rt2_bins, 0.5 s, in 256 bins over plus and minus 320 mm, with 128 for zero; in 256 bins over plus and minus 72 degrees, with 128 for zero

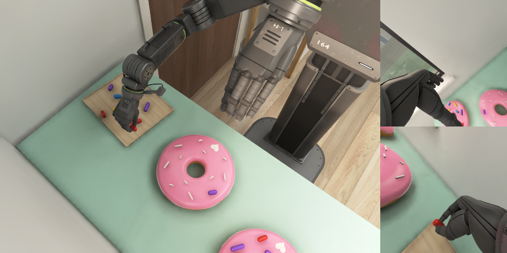R 552 -409 887, 0 -1 -100, 99 17 0, 2, tips 13 28 104, 14 49 105, 6 37 55, -8 34 50, -17 33 45. L 515 -90 1325, 0 0 -100, -100 0 0, 81, tips 13 10 103, 18 -89 104, 3 -90 105, -11 -90 102, -24 -88 86. Base. Camera 783 14 1683, -38 -31 -87, -63 77 1

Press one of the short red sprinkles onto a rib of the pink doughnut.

0 107 165 129 128 128 165 255 128 128 128 128 128 128 128 128 127 128 128 128 128 128 128 128 128 128 128 128 128 0 128 128 128 128 128 128 128 128 128 128 128 128 128 128 128 128 128 128
